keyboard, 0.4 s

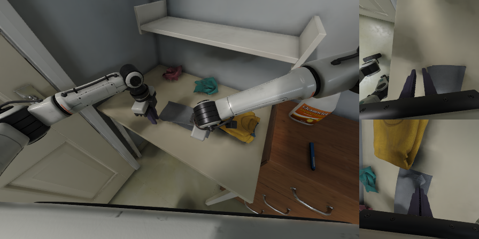R 96 464 325, 10 88 46, -36 47 -81, 2. L -124 473 375, 12 99 8, 20 -11 97, 20. Base. Head 3 52. Camera 1309, 0 78 62, 100 0 0

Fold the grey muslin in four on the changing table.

R> d7 f4 s9 i12 q5 j3
